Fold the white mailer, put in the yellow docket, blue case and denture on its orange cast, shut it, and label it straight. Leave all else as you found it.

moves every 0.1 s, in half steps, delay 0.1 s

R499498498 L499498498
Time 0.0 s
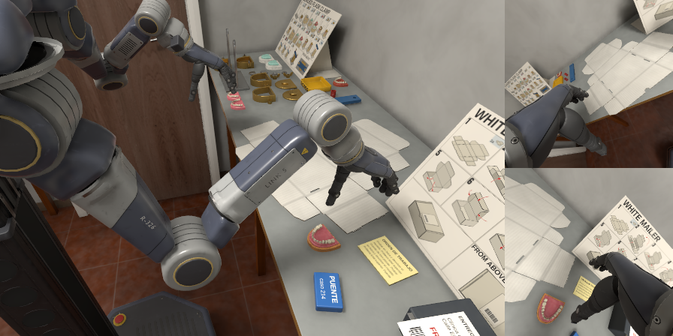C538 R543611368500600500593500537096t515488623i521606624m504606625r487607622l472604602e464606330 L465595453500600500407500463096t515512623i521394624m504394625r487393622l472396602e386587479

B504500499
B514502498
B527503497
L506504503 B538504496
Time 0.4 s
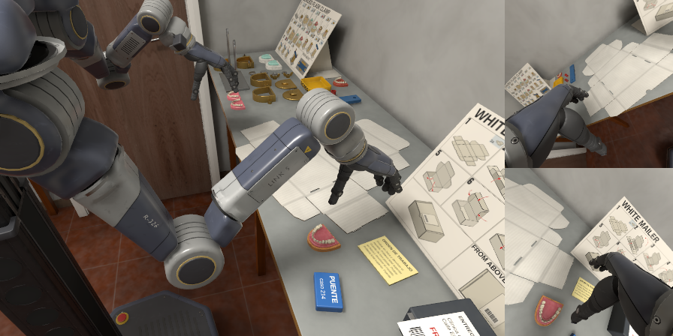C538 R545610369500600500593499537096t515488623i521606624m504606625r487607622l472604602e466606331 L467594454501600500407501463096t515512623i521394624m504394625r487393622l472396602e389587481

R507506505 B543505495
B542505495
B536504495
B525503497
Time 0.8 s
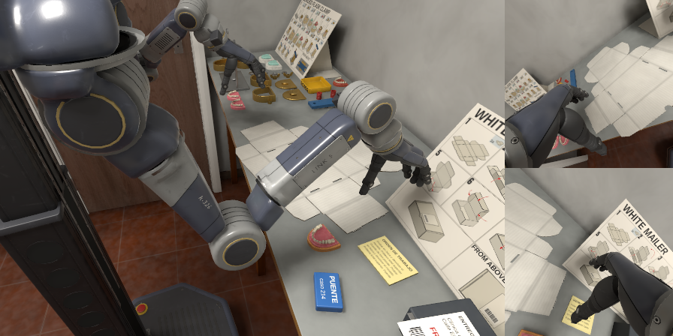C538 R564612377499600500593501536096t515488623i521606624m504606625r487607622l472604602e481606338 L487595463499600499406499465096t515512623i521394624m504394625r487393622l472396602e406587489

B512502498
hold
hold
hold
